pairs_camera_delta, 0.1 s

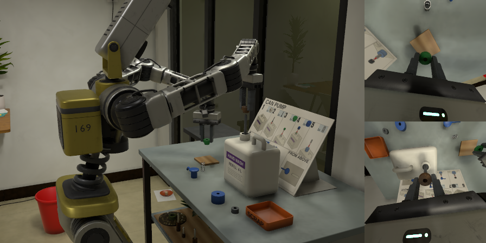R 233 -56 1429, 0 97 26, -51 -22 83, 31. L 106 76 1694, 1 97 26, -92 -9 38, 30. Base. Camera 612, -1 -97 -26

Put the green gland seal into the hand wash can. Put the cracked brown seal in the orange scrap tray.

R: position x=+2 y=-8 z=-23 rotation rx=+0.0 ry=+0.0 rz=-0.1 grip=-8 | L: position x=+9 y=-42 z=-27 rotation rx=+0.0 ry=-0.1 rz=+0.2 grip=-10 | base forward=+0 left=+0 turn_left=+0.0
